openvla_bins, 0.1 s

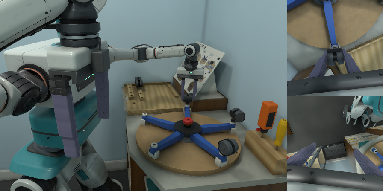R -106 66 427, 0 92 39, 22 -38 90, 128. L 236 14 1146, 0 91 42, -98 -8 17, 47. Base. Camera 1350, 0 -92 -39

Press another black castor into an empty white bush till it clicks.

128 128 128 128 128 128 255 128 130 130 128 128 128 74 128 128 128
